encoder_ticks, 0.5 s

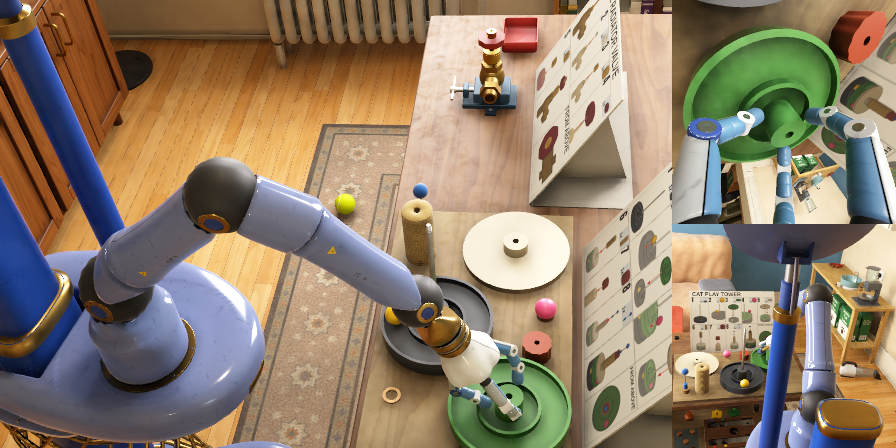R joints 2 39 14 105 -42 12 37, 616 89 64, 48 7 -88, 87 14 48, 53, tips 0 -34 146, 30 18 146, -30 17 147. Torso joints 529. Base. Camera 796 -711 1311, -32 62 -71, 93 33 -13
2068,2496,2204,3239,1574,2179,2466,53,0,-34,146,30,18,146,-30,17,147,529,0,0,2048

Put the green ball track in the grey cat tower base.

2057,2503,2190,3240,1571,2168,2473,24,0,-16,142,9,5,139,-7,4,139,529,0,0,2048
